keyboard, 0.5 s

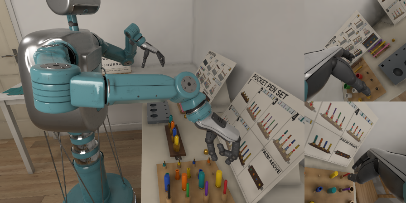R 162 362 421, 0 100 0, 89 0 -46, 9, tips 15 30 125, 15 64 126, 6 43 74. L -14 267 1147, 0 100 0, -100 0 -3, 96, tips 15 12 123, 21 -106 124, 4 -106 125. Base. Camera 492, -3 40 92, 100 7 0

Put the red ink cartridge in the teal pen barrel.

R> d9 f23 s19 x1
